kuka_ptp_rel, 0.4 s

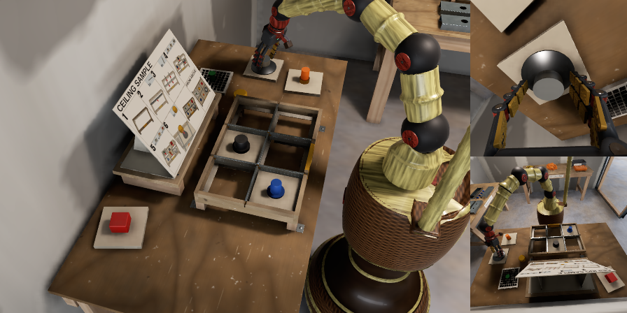R joints 41 27 39 57 6 39 -15, 630 -497 878, 26 -14 -95, 49 87 0, 78. Torso joints 158. Base. Camera 281 985 1978, 21 -63 -75, -96 -29 -2

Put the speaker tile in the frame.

PTP_REL {A1 0.10, A2 -0.08, A3 0.10, A4 0.08, A5 0.22, A6 -0.17, A7 -0.26}
GRIP(37.7)
